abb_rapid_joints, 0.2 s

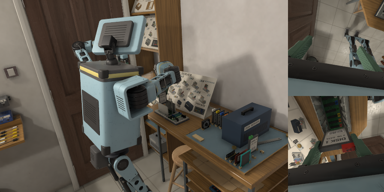R joints 102 -12 -99 59 -83 83 -15, 459 127 153, -1 0 -100, -100 7 1, 70. L joints 13 118 11 119 121 -88 31, 312 410 348, 0 0 -100, 0 -100 0, 110. Torso joints 507. Base. Camera -476 -1079 791, 50 78 -39, 81 -57 -12
T_ROB_R: MoveAbsJ [101.8,-12.4,-98.7,59.0,-83.5,83.4,-15.0], vmax, fine, tool0;
T_ROB_R: g_MoveTo 69.6;
T_ROB_L: MoveAbsJ [13.3,117.6,10.9,119.2,120.8,-88.3,30.6], vmax, fine, tool0;
T_ROB_L: g_MoveTo 110.0;
Set_torso [507.4];
Set_base [0.0,0.0,0.0];

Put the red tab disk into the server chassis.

T_ROB_R: MoveAbsJ [99.5,-12.6,-100.2,58.5,-84.9,81.3,-15.1], vmax, fine, tool0;
T_ROB_R: g_MoveTo 59.7;
T_ROB_L: MoveAbsJ [13.4,117.5,10.9,119.2,120.8,-88.3,30.6], vmax, fine, tool0;
Set_base [0.0,0.1,0.0];
